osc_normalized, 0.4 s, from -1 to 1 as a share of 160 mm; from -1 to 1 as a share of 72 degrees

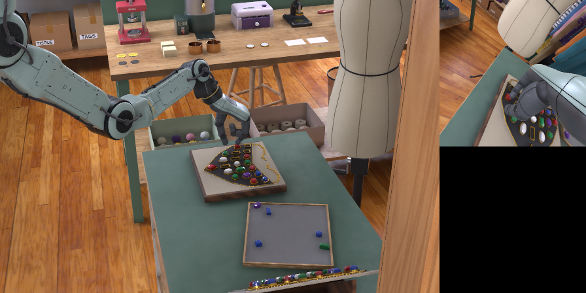R 713 316 60, -7 3 -100, 96 -28 -8, 9, tips 19 36 149, 21 75 149, 8 53 89, -13 49 79. Camera 53 -1232 993, 32 81 -49, 92 -39 -3

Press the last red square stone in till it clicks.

[-0.004, -0.049, 0.177, 0.002, -0.004, -0.004, 1.00, 0.019, 0.157, -0.053, 0.029, -0.158, -0.053, 0.000, 0.000, -0.026, 0.000, 0.000, -0.026]
